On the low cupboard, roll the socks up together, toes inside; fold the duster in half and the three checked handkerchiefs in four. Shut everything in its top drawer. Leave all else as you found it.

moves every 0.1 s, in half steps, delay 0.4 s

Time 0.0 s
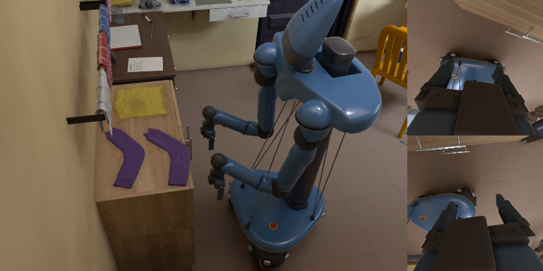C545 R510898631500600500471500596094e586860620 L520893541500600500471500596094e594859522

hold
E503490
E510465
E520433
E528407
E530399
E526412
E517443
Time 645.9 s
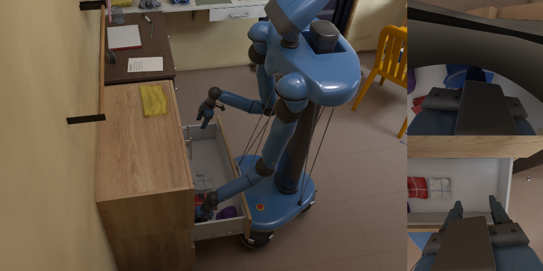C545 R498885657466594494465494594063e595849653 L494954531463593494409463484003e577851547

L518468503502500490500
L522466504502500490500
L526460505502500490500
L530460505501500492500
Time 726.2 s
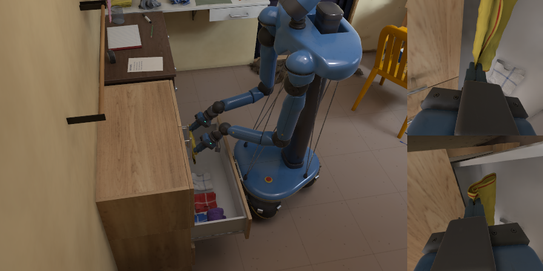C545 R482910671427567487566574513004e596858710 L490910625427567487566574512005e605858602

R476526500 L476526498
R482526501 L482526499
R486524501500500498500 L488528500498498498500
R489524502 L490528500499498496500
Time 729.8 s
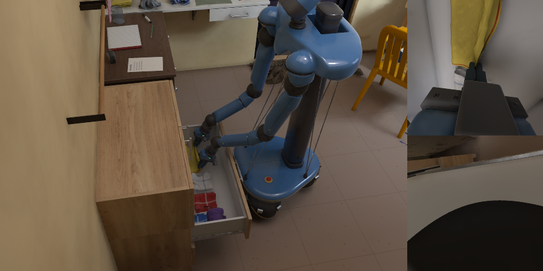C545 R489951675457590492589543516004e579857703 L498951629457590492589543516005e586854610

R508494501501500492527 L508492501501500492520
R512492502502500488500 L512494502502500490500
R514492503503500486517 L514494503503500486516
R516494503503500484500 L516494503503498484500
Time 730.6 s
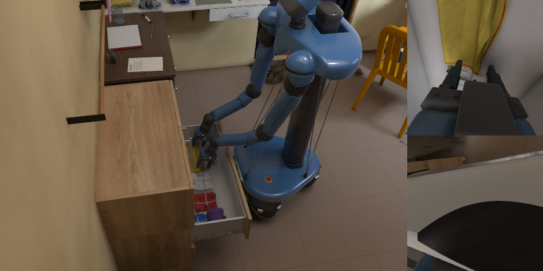C545 R493951676469595494593531518059e578857703 L502951630469595494593532517060e585854610

R502480500501500494500 L502480498501500494500
R500486500 L500486500
L500496500
hold
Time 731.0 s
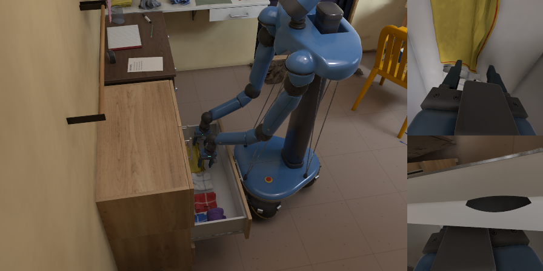C545 R496949677480598497596521518060e576857702 L504949630479598496596521518060e583854610

hold
R500498500
Re504510501 L500498500e504512499
R500498500e508522503 Le511524496
Re511530504 Le515534495
Re511534504 Le513536494
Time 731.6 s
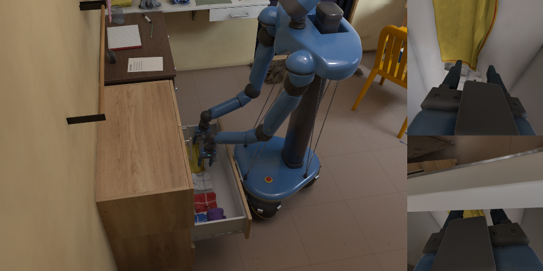C545 R496946677481598497597519518060e576857703 L505946630481598496597519518060e584854609

R500500500e509532504 Le511534496
Re508528501 L500500500e509530498
R500500500 Le507522497
hold
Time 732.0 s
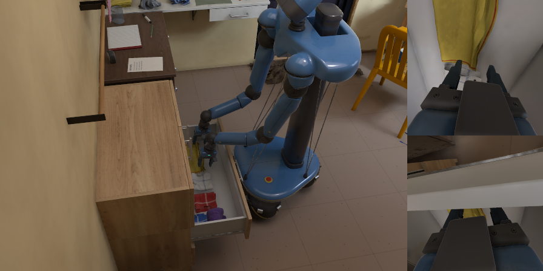C545 R496946677481598497597519518060e578861703 L505946630481598496596519518060e586858609

L500500500
hold
hold
hold
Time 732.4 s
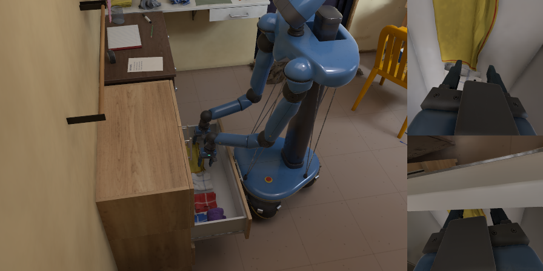C545 R496946677481598497597519518060e580867704 L505946630481598496596519518060e588865608

R485506495502500490470 L484506499502500490470
R471512491503498482500 L468512498504500480500
R469512492504498480500 L468510498506500481500
R480510496504500480500 L480508496503500482500
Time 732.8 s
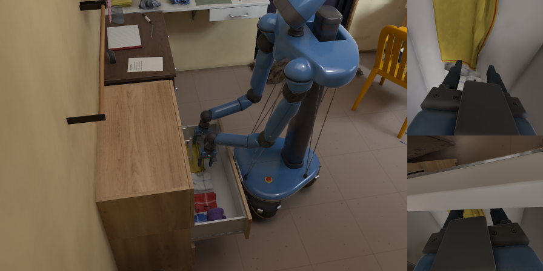C545 R496946677481598497597519518060e580867704 L505946630481598496596519518060e588865608

R490504498503502484500 L492504497503500486500
R498504500502500490500 L498504500502500490500
R500512500 L500512500
R502520500 L500520500500500498500
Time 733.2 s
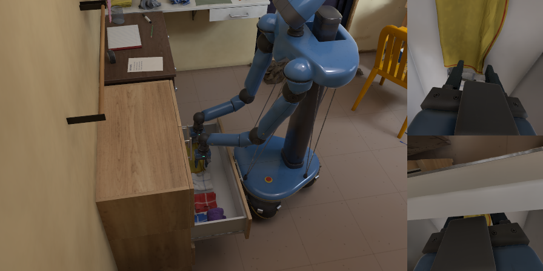C545 R491949675494600499598506519051e568865700 L499949630494600499598506518045e576861610

R500520500 L500520500
R500518500 L500518500
R500514500 L500514500
R500512500500500500508 L500510500500500500508
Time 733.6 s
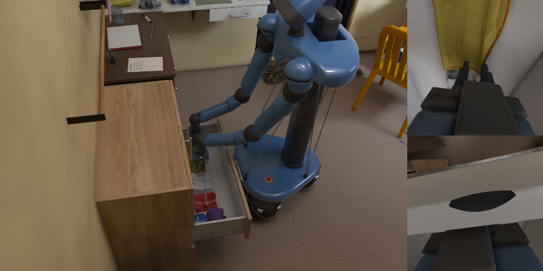C545 R490951675500600500598500519030e561863698 L498951630500600500598500518030e569858611

R502508500 L502508500
R502502500500500500516 L502504500500500502516
R504500501 L504500501
R508500501500500500524 L508500501500500500523
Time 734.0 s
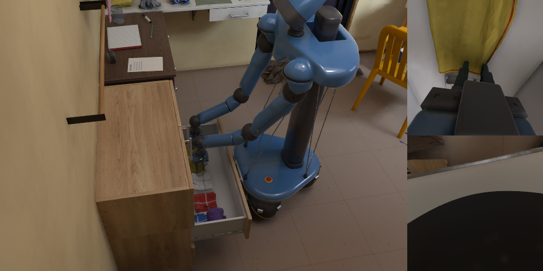C545 R490954675500600500598500519030e559862697 L498954630500600500598500518030e565856612

R510500502 L508500501
R508500501 L508500501
R508500501 L508500501
R508500501 L508500501
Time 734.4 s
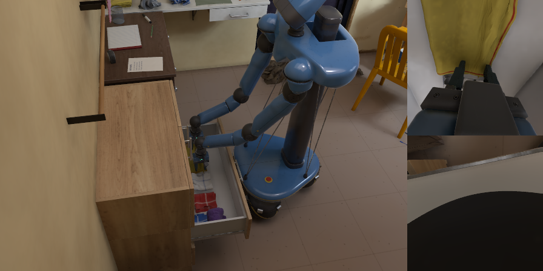C545 R490955675500600500598500519041e559862697 L499955630500600500598500518045e566856612

R506500501
R502498500 L504498501
R500490500 L502490500
R500480500 L500480500
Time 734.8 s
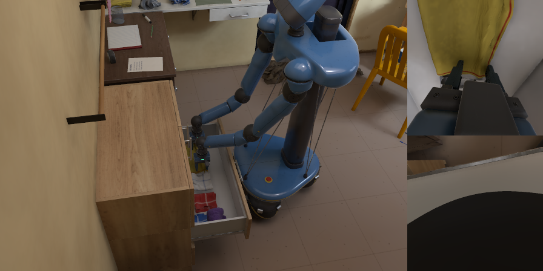C545 R492955676500600500598500519054e561863698 L501955630500600500598500518054e568857612

R500466500499500504500 L498464500499500504500
R500450500499500508500 L500452500499500508500
R502440500499500508500 L500442500498500510500
R500442500499500508500 L500440500499500508500
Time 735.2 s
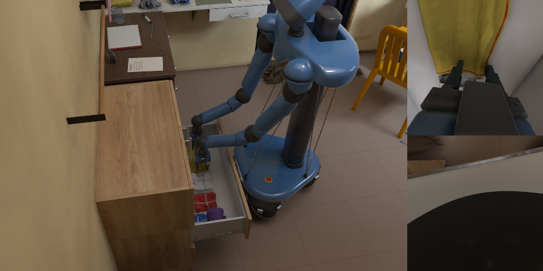C545 R493955676500600500598500519054e563863698 L502955630500600500598500518054e570858612

R500464500 L500462500499500504500
R500488500
L500500500
hold
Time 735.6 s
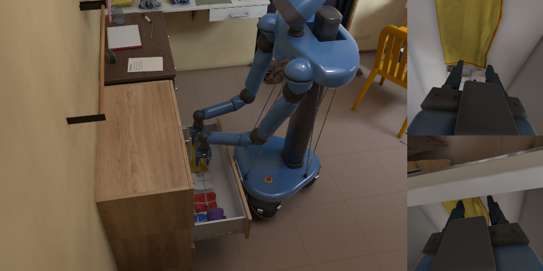C545 R493944676495600499598505519054e569865700 L501945630495600499598505518054e577862610

R502494500 L502494500500500500460
R506468499499500504500 L507466495499500504460
R512438500499502506500 L510436490499500506460
R516426501499502506500 L517426485499500506500
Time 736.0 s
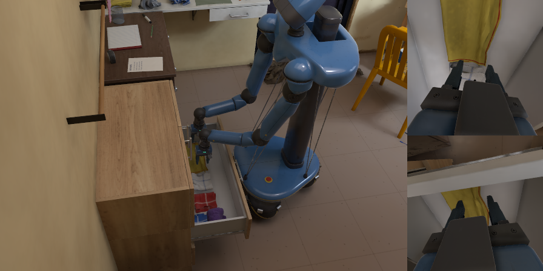C545 R493940676493600499598507519054e571866701 L501940630493600499598507518054e580863609

R518428501499500506500 L524428482499500506460
R520432502499500506500 L528432479499502508470
R522434504499500508500 L531434475499502508500
R523434506499500508500 L538432470499500508500
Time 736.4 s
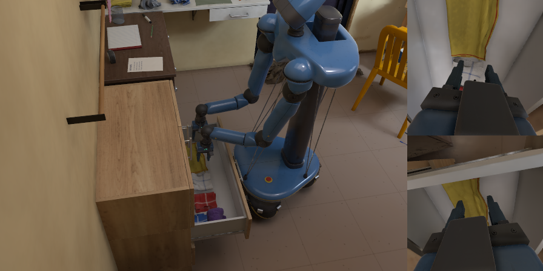C545 R495930676490600498598510518054e575867702 L503930629490600498598510518044e584864608

R525434509499500508500 L545430466498498510500
R526438511499500508500 L554434463496500511500
R528442515499500508500 L558442462496500511500
R529448518499500508500 L561458465498500512500
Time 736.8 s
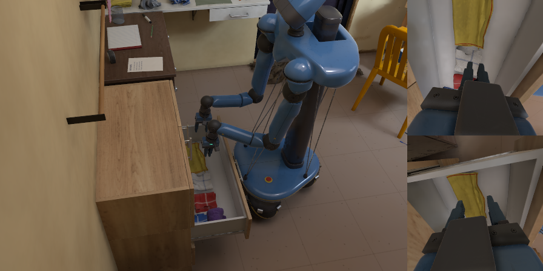C545 R499915676485599497597516518054e582867704 L509915624484599498597516517009e594866605

R529456522499500508500 L565476467498500512500
R526462533499500506500 L573492471497500514500
R528466546499500506500 L578502474497500516500
R526470558501500506500 L582508477497500516500
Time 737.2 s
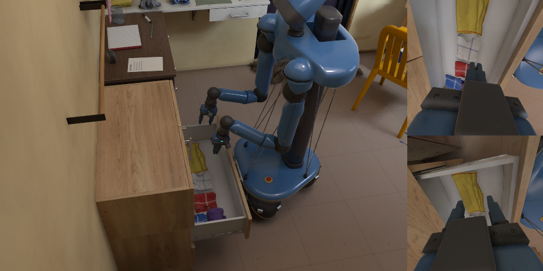C545 R504903679479598496596521517054e589868707 L520903617477597496596524517004e608868601

R522474565501500506500 L579512482497500516500
R521480563499500504500 L565516488495500515500
R518486556499500504500 L548520495495500513500
R515490550501500504500 L533526500498500512500
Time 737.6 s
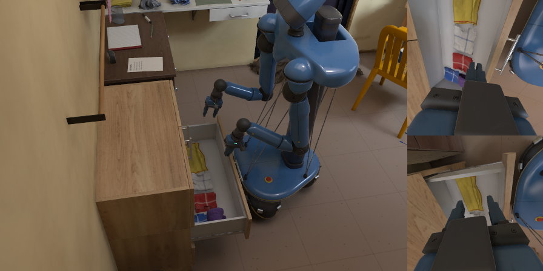C545 R512893688473596495595527517054e598867709 L538900610465593494592536517004e630865596

R514494545501500504500 L522532502500500510500
R513496541 L516540503499500508500
R511496539500502502500 L512550502499500508500
R510498536500502502500 L508558501499500508500
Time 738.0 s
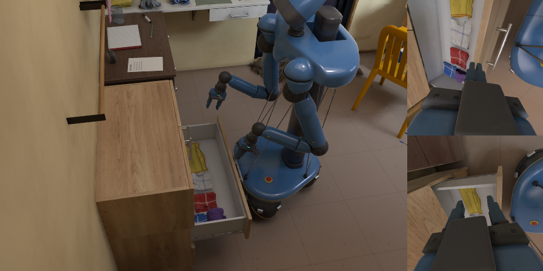C545 R516889701469595494593531517054e606866708 L551904607455589492587546516004e651856586

R509498530500500502500 L506556501499500508500
R505500517 L504534501
R501500506 L502512500
hold
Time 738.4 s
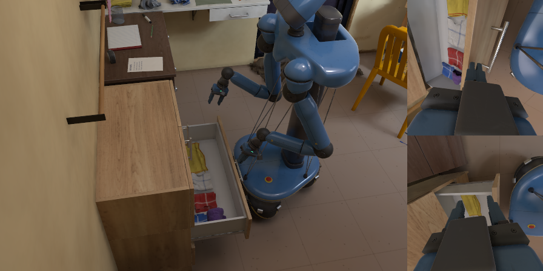C545 R519888710467594494593533517054e610865705 L554914608449585491584552515004e655852579

hold
L492500499500500502500
L486502497
L482504497500498502500
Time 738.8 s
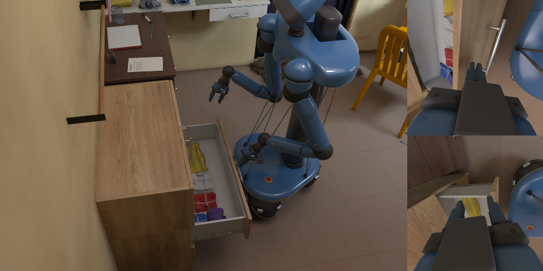C545 R520888713467594494593534517054e611865703 L555920608446584491583554515004e654852576

L482504497499498504500
L482502497
L480500496500500502500
L478500496499500504500
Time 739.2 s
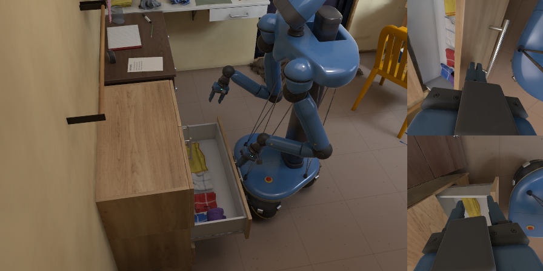C545 R520888713467594494593534517054e611865703 L553921608446583490582555515004e654852577

L471500495499500506500
L467500494499500506500
L467500494499500506500
L463500493499500508500
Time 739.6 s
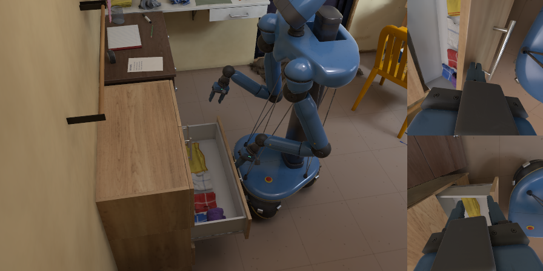C545 R520888714467594494593534517054e611865703 L550921607445583490581556515002e653854581

L459500492498500510500
L453500491498500510500
L451500491498500510500
L447500490498500512500
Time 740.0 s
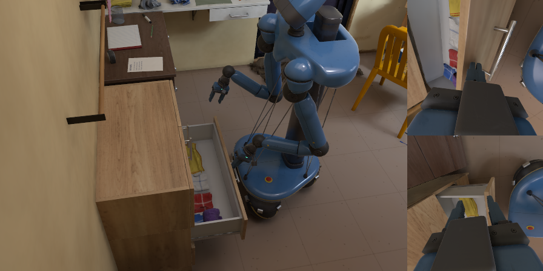C545 R520888714467594494593534517054e611865703 L545921606442581489580559515003e651855585

L447498490498500512500
L445498490498500512500
L443498489498500512500
L443498489498500510500
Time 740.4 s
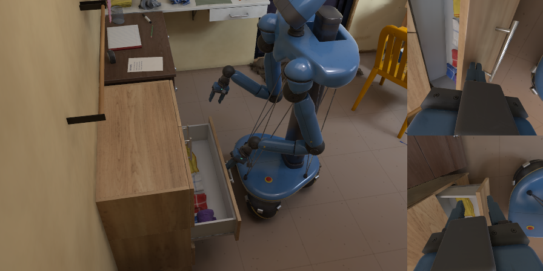C545 R520888714467594494593534517054e611865703 L535921604437577488575564514003e648858589

L443498489498500510500
L445496490498500512500
L447496490498500512500
L447496490498500510500
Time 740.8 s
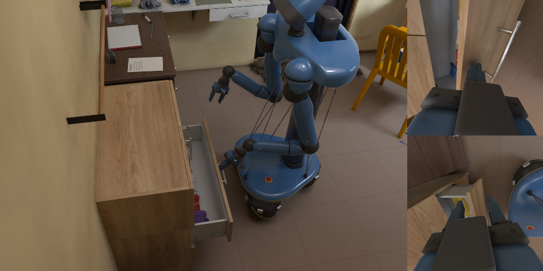C545 R520888713467594494593534517054e611865703 L525922603431572488570570513003e642861594

L445496490498500510500
L443496489498500512500
L443494489498500512500
L443494489498500510500
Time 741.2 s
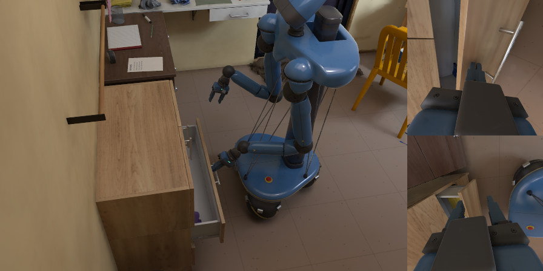C545 R520888713467594494593534517054e611865703 L515922601427567487566574512002e635864597

L443494489498500510500
L445494490498500512500
L449494491498500512500
L451492491498500510500
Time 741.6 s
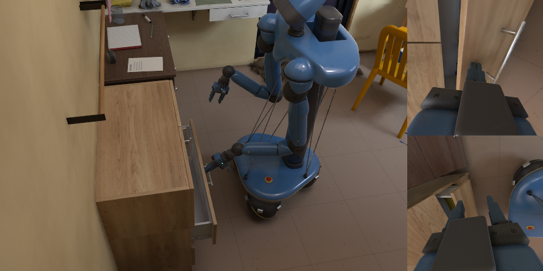C545 R520888713467594494593534517054e611865703 L504922599423562486561578512002e628866599

L453492491496500509500
L457492492496500509500
L461492493499500508500
L463492493499500508500
